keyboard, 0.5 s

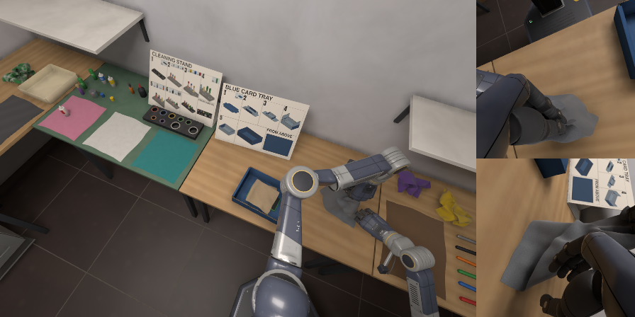R 576 912 238, 32 83 46, -76 -6 65, 31, tips 15 24 124, 21 70 125, 4 70 125, -12 70 122, -28 73 110. L 467 790 344, 2 85 53, 12 -53 84, 0, tips 14 -43 125, 20 -51 126, 4 -50 127, -13 -47 122, -28 -49 110. Base. Camera 1004, 4 86 50, 100 -5 0

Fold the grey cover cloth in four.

R> a5 f3 w7 q4 l4 x1 L> d11 r25 w4 j1
